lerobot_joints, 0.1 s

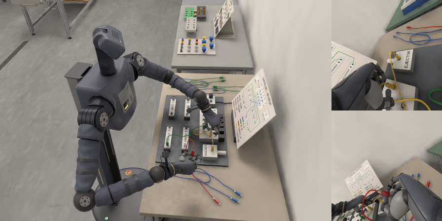R joints 8 52 -32 118 67 -14 64, 483 -102 201, 10 97 -22, 99 -11 -5, 2, tips 19 34 106, 20 56 108, 7 45 62, -10 43 56, -22 42 51. L joints 27 44 -40 107 44 -59 6, 528 186 73, 6 1 -100, -81 58 -5, 17, tips 17 -24 106, 17 -70 108, 6 -44 77, -10 -41 63, -22 -39 59. Torso joints 748. Base. Camera 649 -961 1250, -24 71 -66, 96 29 -4
{"right_j1.pos": 8.2, "right_j2.pos": 51.6, "right_j3.pos": -32.4, "right_j4.pos": 118.1, "right_j5.pos": 66.6, "right_j6.pos": -14.5, "right_j7.pos": 64.4, "right_grip.pos": 2, "right_thumb_x.pos": 18.5, "right_thumb_y.pos": 33.9, "right_thumb_z.pos": 106.1, "right_index_x.pos": 19.8, "right_index_y.pos": 56.3, "right_index_z.pos": 107.7, "right_middle_x.pos": 6.6, "right_middle_y.pos": 44.8, "right_middle_z.pos": 62.5, "right_ring_x.pos": -10.4, "right_ring_y.pos": 43.2, "right_ring_z.pos": 55.6, "right_little_x.pos": -21.9, "right_little_y.pos": 41.6, "right_little_z.pos": 51.1, "left_j1.pos": 26.5, "left_j2.pos": 43.9, "left_j3.pos": -39.8, "left_j4.pos": 106.9, "left_j5.pos": 43.9, "left_j6.pos": -58.6, "left_j7.pos": 5.6, "left_grip.pos": 18, "left_thumb_x.pos": 16.9, "left_thumb_y.pos": -24.4, "left_thumb_z.pos": 106.5, "left_index_x.pos": 16.8, "left_index_y.pos": -69.9, "left_index_z.pos": 107.8, "left_middle_x.pos": 6.4, "left_middle_y.pos": -43.7, "left_middle_z.pos": 76.7, "left_ring_x.pos": -9.9, "left_ring_y.pos": -41.1, "left_ring_z.pos": 63.2, "left_little_x.pos": -21.5, "left_little_y.pos": -38.8, "left_little_z.pos": 59.0, "t1.pos": 748.2, "forward.pos": 0.0, "left.pos": 0.0, "turn_left.pos": 0.0}

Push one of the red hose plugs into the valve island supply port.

{"right_j1.pos": 8.2, "right_j2.pos": 51.6, "right_j3.pos": -32.4, "right_j4.pos": 118.1, "right_j5.pos": 66.7, "right_j6.pos": -14.5, "right_j7.pos": 64.4, "right_grip.pos": 0, "right_thumb_x.pos": 19.8, "right_thumb_y.pos": 41.0, "right_thumb_z.pos": 103.1, "right_index_x.pos": 20.7, "right_index_y.pos": 47.5, "right_index_z.pos": 102.2, "right_middle_x.pos": 6.6, "right_middle_y.pos": 44.8, "right_middle_z.pos": 62.4, "right_ring_x.pos": -10.6, "right_ring_y.pos": 43.5, "right_ring_z.pos": 55.3, "right_little_x.pos": -21.3, "right_little_y.pos": 40.8, "right_little_z.pos": 51.4, "left_j1.pos": 26.6, "left_j2.pos": 43.9, "left_j3.pos": -39.8, "left_j4.pos": 107.0, "left_j5.pos": 44.0, "left_j6.pos": -58.8, "left_j7.pos": 5.6, "left_grip.pos": 28, "left_thumb_x.pos": 15.8, "left_thumb_y.pos": -17.4, "left_thumb_z.pos": 106.3, "left_index_x.pos": 15.9, "left_index_y.pos": -76.8, "left_index_z.pos": 107.8, "left_middle_x.pos": 6.4, "left_middle_y.pos": -44.0, "left_middle_z.pos": 77.5, "left_ring_x.pos": -9.9, "left_ring_y.pos": -41.1, "left_ring_z.pos": 64.5, "left_little_x.pos": -20.9, "left_little_y.pos": -38.9, "left_little_z.pos": 58.8, "t1.pos": 748.2, "forward.pos": 0.0, "left.pos": 0.0, "turn_left.pos": 0.0}
